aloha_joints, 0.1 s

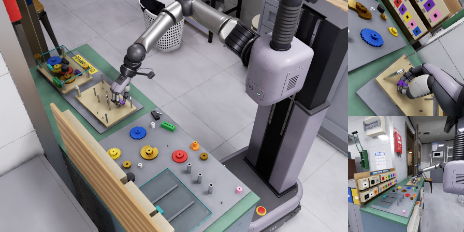R joints 134 81 31 106 -97 -37 12, 497 -325 40, 2 -2 -100, 97 25 2, 9, tips 13 29 104, 19 52 105, 6 51 105, -9 36 47. Torso joints 656. Base. Camera 845 648 1054, -35 -58 -74, -85 52 0
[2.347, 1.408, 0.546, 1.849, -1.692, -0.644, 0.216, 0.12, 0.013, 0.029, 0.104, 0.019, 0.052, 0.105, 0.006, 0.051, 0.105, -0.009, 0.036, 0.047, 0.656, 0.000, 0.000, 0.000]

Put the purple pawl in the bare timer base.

[2.331, 1.400, 0.539, 1.844, -1.698, -0.621, 0.223, 0.00, 0.014, 0.042, 0.100, 0.019, 0.047, 0.103, 0.005, 0.044, 0.102, -0.009, 0.036, 0.046, 0.656, 0.000, 0.000, 0.000]
